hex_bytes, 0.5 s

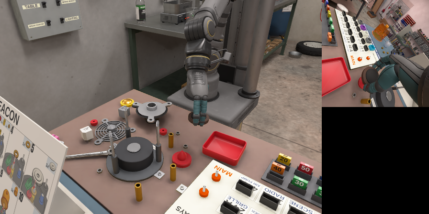R 92 337 508, -1 100 0, -15 0 -99, 48, tips 12 7 105, 20 68 105, 5 68 105. Base. Camera 470, -1 52 85, 100 2 0

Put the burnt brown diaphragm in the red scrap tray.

ACB767B067F781355A979800800800800800800800800800800800800
